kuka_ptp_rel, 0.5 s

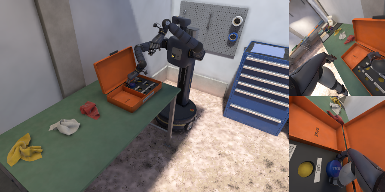R joints 90 12 -94 69 54 -83 75, 679 -66 853, -3 -13 -99, 96 -29 1, 52, tips 15 9 124, 24 77 125, 6 77 125, -10 43 56, -22 42 51. L joints 123 24 -79 68 83 -98 44, 597 129 1217, 0 0 -100, -100 0 0, 96, tips 15 12 123, 21 -106 124, 4 -106 125, -13 -107 122, -28 -104 102. Torso joints 567. Base. Camera 1666 1096 1803, -57 -58 -58, -71 70 1

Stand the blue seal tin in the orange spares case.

R: GRIP(59.5)
R: SET_thumb({thumb_x 0.8, thumb_y -18.1, thumb_z 1.0})
R: SET_index({index_x 0.4, index_y 10.8, index_z 0.7})
R: SET_middle({middle_x 0.1, middle_y 11.1, middle_z 2.2})
